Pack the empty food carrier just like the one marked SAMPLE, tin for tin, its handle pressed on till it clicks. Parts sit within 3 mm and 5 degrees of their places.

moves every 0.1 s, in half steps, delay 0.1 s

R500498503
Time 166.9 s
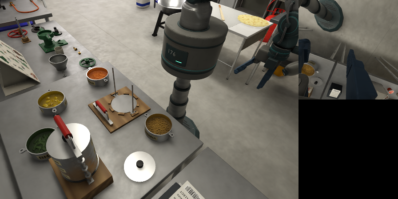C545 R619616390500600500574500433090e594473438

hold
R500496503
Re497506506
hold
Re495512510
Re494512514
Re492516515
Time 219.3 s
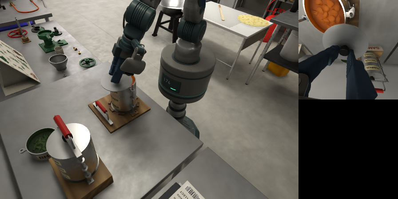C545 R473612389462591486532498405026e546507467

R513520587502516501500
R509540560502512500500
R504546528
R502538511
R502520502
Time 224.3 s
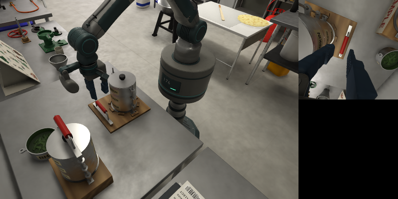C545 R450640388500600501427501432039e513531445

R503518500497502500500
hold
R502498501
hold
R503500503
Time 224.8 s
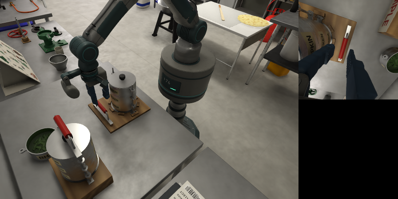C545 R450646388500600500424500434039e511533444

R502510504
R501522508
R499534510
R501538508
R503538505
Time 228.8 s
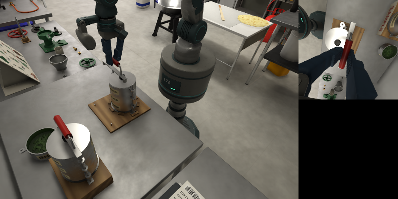C545 R470605407499600498424498435016e536510467

R529522522
R512516508
hold
R503498503
hold
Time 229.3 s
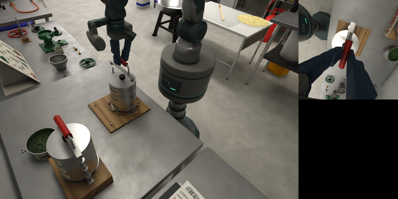C545 R475608411500600499424499435016e541508471

hold
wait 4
R502506504499500502500
R503516505
R502520504499500502500
R502518501
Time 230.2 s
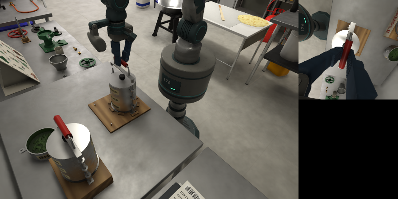C545 R475610411499600499424498435016e541508471

R502514501
R502508501
R503506503
R503506503
hold
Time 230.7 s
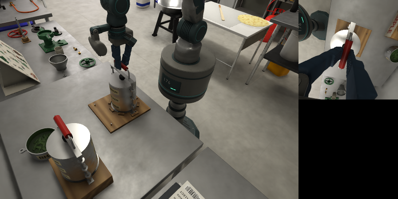C545 R475614411499600498424498435016e539508470

hold
hold
R502502501
R502510501
R502514501
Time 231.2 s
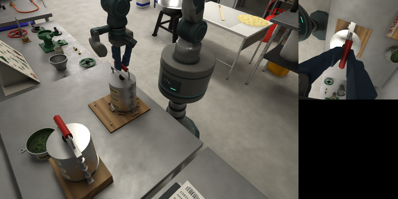C545 R475616411499600498424498435016e539508470

R502512501
R503514503
R502518501
R502520501
R503518503
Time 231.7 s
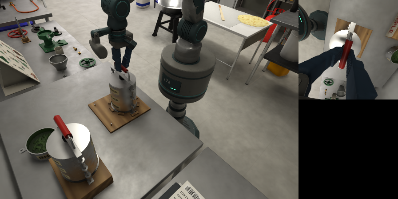C545 R475617411499600498424498435016e538509469

R503510503
R503502503
R503496503
R503492503
R503490503
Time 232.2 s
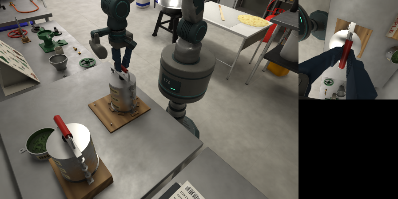C545 R475617411499600498424498435016e539509469

hold
hold
R503496503
hold
hold
hold
R502496501
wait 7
R502498501500500500517
hold
hold
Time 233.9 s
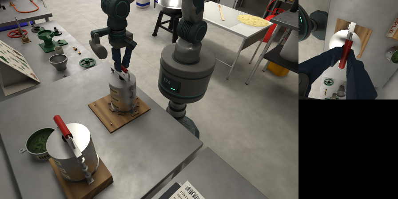C545 R475617411499600498424498435016e539509469

hold
hold
hold
R502496501
R500482500
R498466499
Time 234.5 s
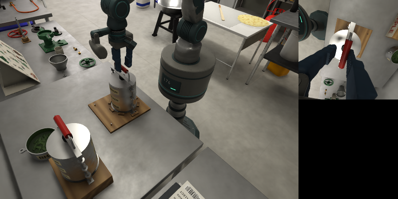C545 R475617411499600498424498435034e538509469

R498446499
R500430500499500502500
R508424506492500509500
R515424513486500517500
R520434517480500523500
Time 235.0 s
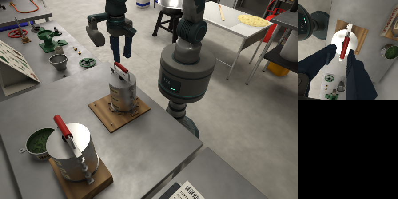C545 R474603411496600496424494435034e544506474

R520446517479502524500
R518458516480502523500
R515464513482500521500
R512470510486498517500
R509478508491500511500
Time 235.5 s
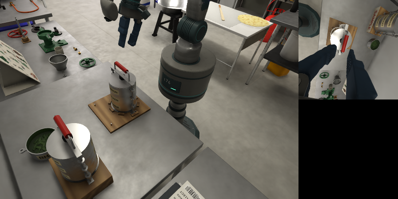C545 R479589415475595479428467439034e563502490

R505488504496500505500
R503496503
hold
hold
hold
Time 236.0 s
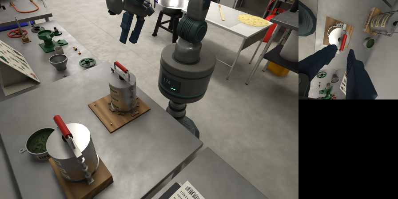C545 R480587416471592475430461440034e567502494

hold
hold
hold
hold
hold
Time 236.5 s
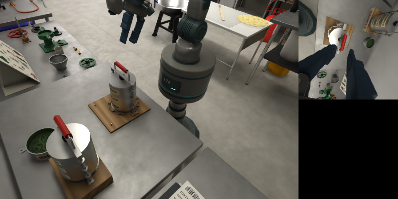C545 R480587416471592475430462440034e567502494

hold
hold
hold
hold
hold
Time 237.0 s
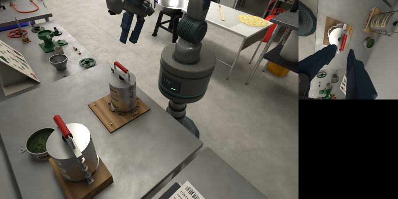C545 R480587416471592475430462440034e567502494

done
